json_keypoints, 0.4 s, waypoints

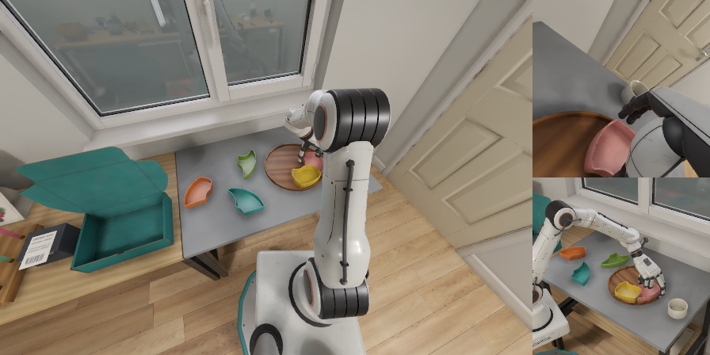R 655 -97 46, -3 -2 -100, 24 -97 1, 122, tips 21 -5 177, 34 138 178, 9 138 178, -14 56 89, -30 55 80. Base. Camera 16 156 727, 60 -1 -80, -1 -100 0
{"arm": {"points": [658.9, -95.2, 165.9, 637.8, -28.2, 45.4, 671.8, -166.4, 46.6], "thumb": [20.8, -5.5, 176.9], "index": [34.0, 137.8, 178.3], "middle": [9.4, 138.4, 178.3], "ring": [-13.9, 56.3, 89.4], "little": [-30.1, 54.8, 80.5]}, "base": [0.0, 0.0, 0.000]}

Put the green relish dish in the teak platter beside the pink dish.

{"arm": {"points": [658.3, -81.9, 190.9, 637.8, -14.8, 70.4, 670.6, -153.1, 71.6], "thumb": [21.0, -5.9, 176.9], "index": [33.8, 137.4, 178.2], "middle": [9.3, 138.1, 178.2], "ring": [-13.9, 56.5, 93.4], "little": [-29.3, 55.0, 83.5]}, "base": [-0.1, 0.0, 0.000]}
